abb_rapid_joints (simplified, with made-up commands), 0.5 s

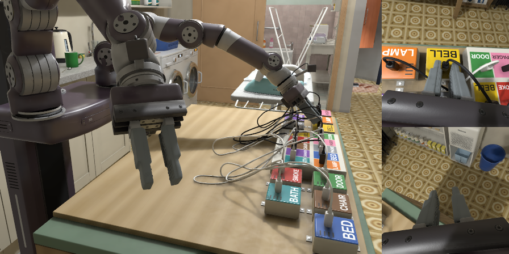R joints 27 18 31 75 -53 22 -111, 547 -513 196, 43 -56 -70, -79 -62 1, 26. L joints 7 52 32 32 32 22 139, 759 225 74, 70 -12 -71, -16 -99 1, 18. Torso joints 684. Base. Camera 701 -860 390, -30 90 -32, 95 32 0
T_ROB_R: MoveAbsJ [27.1,17.7,31.5,74.6,-53.2,22.2,-111.1], v10, fine, tool0;
T_ROB_R: g_MoveTo 25.6;
T_ROB_L: MoveAbsJ [6.7,52.4,32.4,32.0,31.8,22.1,139.3], v10, fine, tool0;
T_ROB_L: g_MoveTo 17.6;
Set_torso [684.4];
Set_base [0.0,0.0,0.0];

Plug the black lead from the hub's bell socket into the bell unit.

T_ROB_R: MoveAbsJ [27.1,17.7,31.2,74.7,-52.8,22.4,-111.5], v10, fine, tool0;
T_ROB_L: MoveAbsJ [8.7,25.7,47.8,45.2,37.3,21.4,132.2], v300, fine, tool0;
T_ROB_L: g_MoveTo 25.6;
Set_torso [682.7];
Set_base [0.2,0.0,0.0];
